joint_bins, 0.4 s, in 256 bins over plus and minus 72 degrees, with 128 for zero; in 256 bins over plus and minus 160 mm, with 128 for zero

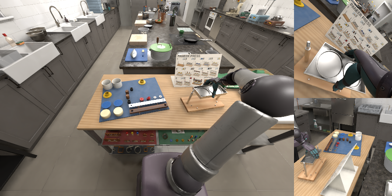R joints 50 32 12 80 28 46 -63, 552 -309 1004, 0 0 -100, 99 11 0, 96, tips 14 -14 122, 21 108 123, 4 109 124, -12 111 119, -28 102 103. Torso joints 626. Base. Head 0 48. Camera 21 152 1511, 67 0 -74, 0 -100 0

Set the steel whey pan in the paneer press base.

131 136 132 134 132 115 119 246 128 128 128 128 128 128 128 128 128 128 128 128 128 128 128 128 128 128 128 128 128
